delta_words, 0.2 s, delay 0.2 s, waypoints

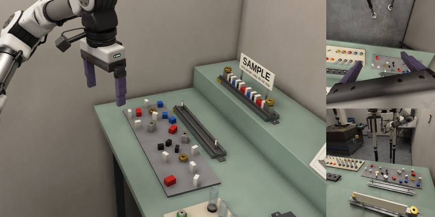R -131 406 746, 0 100 0, -67 0 74, 110. Base. Camera 751, 1 52 85, 100 -1 0

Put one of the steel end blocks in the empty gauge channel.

B509500500
